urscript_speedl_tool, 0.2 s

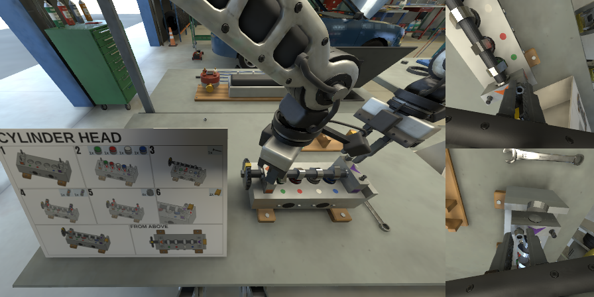R 323 278 241, -28 96 -10, 34 0 -94, 22. L 112 281 182, 0 100 0, -64 0 -77, 12. Base. Head 0 47. Camera 430, 0 73 68, 100 0 0

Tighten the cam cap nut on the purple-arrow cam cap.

speedl(in_tool([-0.003, -0.001, 0.001, 0.00, 0.84, 0.00]), a=5) # right
rq_move(203) # right
speedl(in_tool([0.000, 0.000, 0.000, 0.00, 0.00, 0.00]), a=5) # left
rq_move(254) # left
set_base([0.000, 0.000, 0.00])
set_head([0.00, 0.00])
